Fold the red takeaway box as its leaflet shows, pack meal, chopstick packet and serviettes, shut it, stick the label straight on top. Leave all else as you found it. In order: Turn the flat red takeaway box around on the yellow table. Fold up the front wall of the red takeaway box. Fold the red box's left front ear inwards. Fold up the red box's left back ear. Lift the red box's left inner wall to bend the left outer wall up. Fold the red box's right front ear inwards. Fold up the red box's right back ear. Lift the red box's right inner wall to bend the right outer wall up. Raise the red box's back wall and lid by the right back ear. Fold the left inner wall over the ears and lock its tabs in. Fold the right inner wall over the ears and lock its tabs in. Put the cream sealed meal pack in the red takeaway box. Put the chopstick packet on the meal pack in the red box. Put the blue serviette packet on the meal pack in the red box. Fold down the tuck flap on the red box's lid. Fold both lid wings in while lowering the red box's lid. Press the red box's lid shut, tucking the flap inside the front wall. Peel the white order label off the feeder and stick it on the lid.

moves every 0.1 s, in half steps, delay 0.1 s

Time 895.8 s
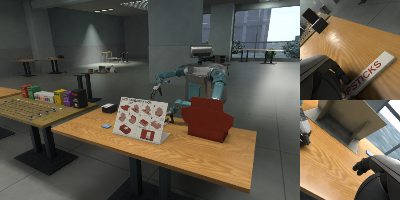C517 R513635710500600501434501425096t516478618i521616618m504616620e524601800 L534678646500600500585500447019t517478606i517431607m506456575e622630609

Lt500496500i500505501
Lt501496500i501505500
Lt501496500i501505500
Lt501496500i501505500
Lt500501500i500501500
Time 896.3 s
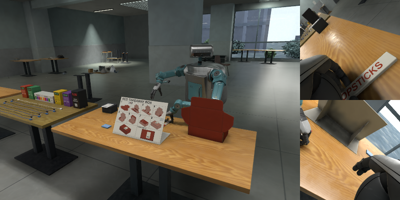C517 R513635710500600501434501425096t516478618i521616618m504616620e524601800 L534678646500600500585500447012t517473607i518437608m506456575e622630609

Lt500499499i500502499m500500498
Lt500496498i500504498m500500497
Lm500500497
Lt500495498i501506498m500500497
Lm500500497
L500498498t500496498m500500497
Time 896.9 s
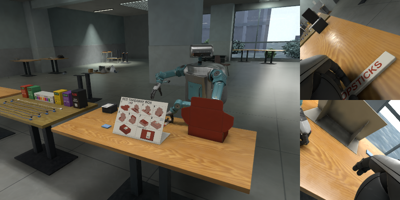C517 R513635710500600501434501425096t516478618i521616618m504616620e524601800 L534678646500600500585500447010t517472606i518437607m506456571e622630609

L500490500m500500497
L500476500
L500464500m500500497
L500456500
L500452500m500500497
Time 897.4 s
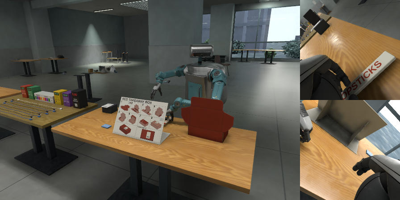C517 R513635710500600501434501425096t516478618i521616618m504616620e524601800 L534673646500600500585500447010t518471607i518437608m506456566e621629608

L500436498
L500420498
L500408498m500499498
L503408497500496498500
L514424489500488498500
